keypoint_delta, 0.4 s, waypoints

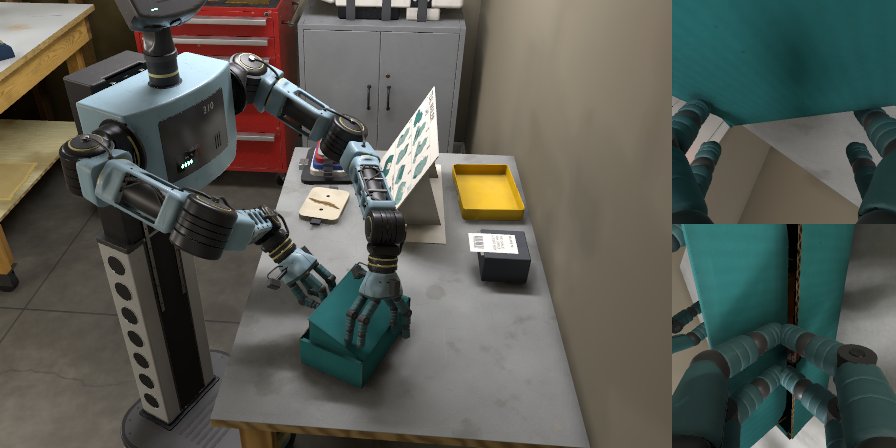R -27 944 1047, 64 69 -35, -60 73 33, 0, tips 19 -7 131, 19 3 129, -19 3 130, -19 -7 132. L 79 936 940, -5 90 -44, 81 30 51, 103, tips 18 58 131, 19 -61 131, -19 -59 131, -19 59 131. Base. Camera 1826, 0 58 82, 100 1 0

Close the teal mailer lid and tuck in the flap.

R495498502499502502499501502t500503496i500497495m500496495r500508493 L495505498496492493515510513t501500500i500510502m500500500r500501499 B500500500
